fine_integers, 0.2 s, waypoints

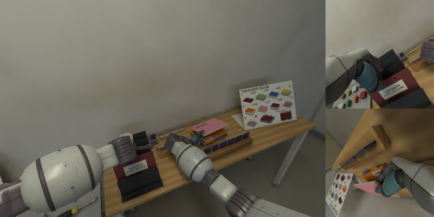R 784 -461 82, 27 -95 13, -10 -16 -98, 3, tips 22 42 154, 35 64 156, 11 67 154. L 744 13 236, 21 -2 -98, -97 11 -21, 34, tips 22 -31 153, 33 -85 155, 9 -86 154. Base. Camera 187 51 822, 77 -32 -55, -45 -89 -10
78414,-46084,8245,-4135,19622,-22786,314,2186,4220,15415,3493,6438,15553,1059,6710,15363,74449,1293,23619,-19901,22268,-2274,3372,2168,-3126,15308,3328,-8467,15452,915,-8610,15396,0,0,0

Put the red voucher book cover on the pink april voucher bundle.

78624,-45870,8156,-4102,19551,-22837,0,2919,7726,14006,3030,4970,14959,792,5481,14757,74666,1221,21720,-19896,22252,-2316,2712,2168,-3526,15308,3328,-7967,15452,915,-8210,15396,1,-15,-2
